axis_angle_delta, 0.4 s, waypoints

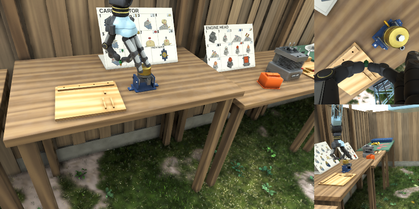R 768 -296 139, 1 0 -100, -65 -76 -1, 6, tips 0 -17 159, 30 106 172, 0 12 161, -30 101 173. Camera -36 -156 503, 76 -30 -58, -31 -95 9

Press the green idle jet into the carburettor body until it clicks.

position: -4.5 -8.2 -0.2; rotation: 0.00 0.00 1.00 24.6; gripper: 0.0; thumb: 0.0 0.4 -0.2; index: 0.0 0.6 -0.4; middle: 0.0 -0.6 -0.3; ring: 0.0 0.0 0.0
